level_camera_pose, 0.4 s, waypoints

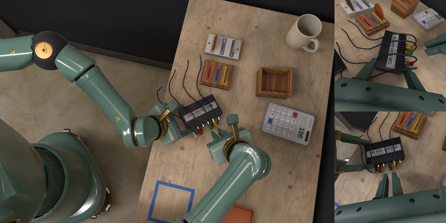R 143 880 134, -21 87 45, 90 -1 44, 10. L 51 910 187, 64 70 31, 44 0 -90, 70. Camera 946, 0 97 22, 100 1 0
R536720284479587545590499544010 L513728297564570531544500410070

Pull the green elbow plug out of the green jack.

R535722285 L513728297564570531544500410060
